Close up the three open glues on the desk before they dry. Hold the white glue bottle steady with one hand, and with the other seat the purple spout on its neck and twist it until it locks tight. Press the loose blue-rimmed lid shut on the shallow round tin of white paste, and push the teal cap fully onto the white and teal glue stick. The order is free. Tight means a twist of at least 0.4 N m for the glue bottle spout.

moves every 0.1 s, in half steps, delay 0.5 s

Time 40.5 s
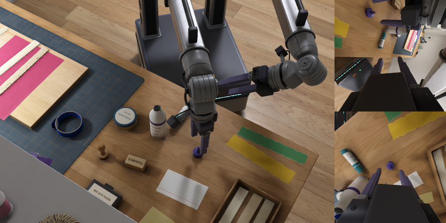C554 R513762412500600500536500407052e509699437 L532737441424559526438422495044e578699450

hold
R499496502
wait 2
R499498502
R499506502e500510500 L501506503e502510501
R499522502e500526500 L501524503e502526501
R499540502e500540500 L501540503e499540502
R499550502e500546500 L500550500e497546501
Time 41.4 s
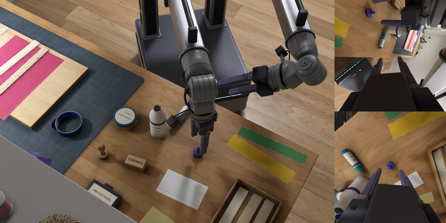C554 R513762412500600500536500407052e509699437 L532736441424559526438422495044e578699450

R499550502e500548500 L499550502e497548501
R501542503e500546500 L499542502e502546501
R501528503e500532500 L499524502e502532501
hold
hold
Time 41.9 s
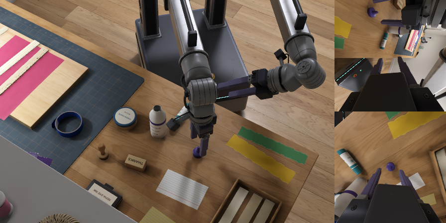C554 R513769412500600500536500407052e509706437 L532744441424559526437422495044e578706450

hold
R500496500
hold
hold
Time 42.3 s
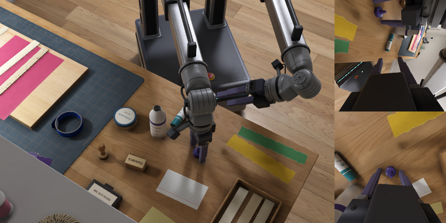C554 R513776412500600500536500407052e509713437 L532750441424559526438422495044e578713450

R500496500500498500500
R500496500500498500460
R500496500500500500460
R500496500498500499460
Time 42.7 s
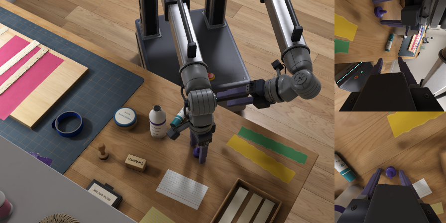C554 R513776412500600500536500407052e509713437 L532750441424559526438422495044e578713450

hold
R499496502500500500460
R499496502500500500467
hold
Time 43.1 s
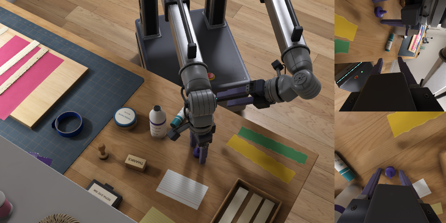C554 R513776412500600500537500407052e509713436 L532750441424559526438422495044e578713450

hold
R501492503 L501494503
R501480503e502484501 L501482503e501484503
R501466503e503470499 L499466502e499470502
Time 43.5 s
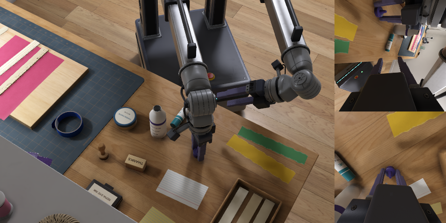C554 R513776412500600500537500407030e509713436 L532750441424559526438422495044e578713450

R499458502e501462498 L499458502e500462500
R499464502e501468498 L499464502e499468502
R499480502e501482498 L499480502e502482501
hold
hold
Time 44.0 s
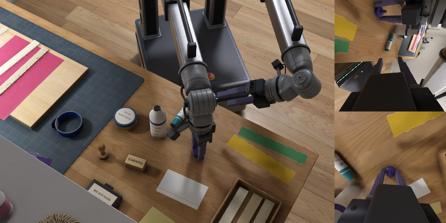C554 R513773412500600500537500407030e509710437 L532747441424559526438422495044e578710450

hold
L501496503
hold
R503496499499500497500 L496496500496500500536
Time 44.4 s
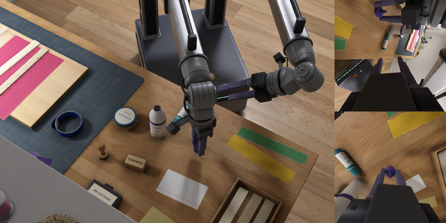C554 R513768412500600500537500407030e509706437 L532743441424559526438422495044e578706450

R506496496498498493500 L485498499489504502500
R512494490495496483500 L466500494475510505500
R520490482493492472500 L444502490456516509500
R525482473489490462500 L425502485440522512500
R528472464483490453500 L411502482427528512500
R527460457478492451500 L405500480422532509500
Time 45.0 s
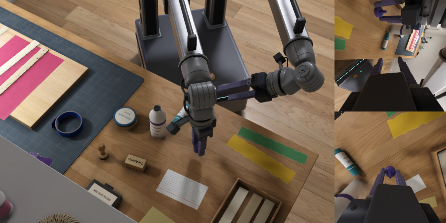C554 R514769411503600499537498407030e508706436 L531743441423559525439421498044e577706450

R523450449476494450500 L401498480418532508500
R516438446474496450500 L401494480417532506500
R506428443471498451500 L404492482418532502500
R497424444470502455500 L411488482422530499500
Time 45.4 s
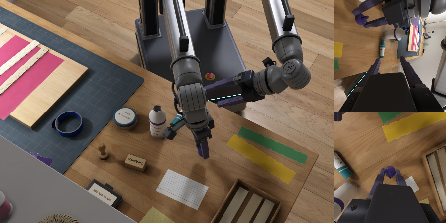C554 R518767407523597494541485410030e499706435 L519744438422561515445422531067e565706454

R492426448472504462500 L418486485429526497500
R489438460479504471500 L438488490446520497500
R491456473486504480500 L460490494463514497500
R495472485492502488500 L478492496479506499500
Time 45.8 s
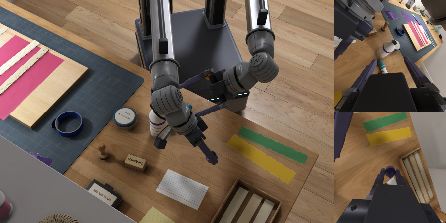C554 R522757396555581480534457417030e485706433 L498744434421561499462453580080e548706460

L492494499491502501500
hold
L501496503
hold
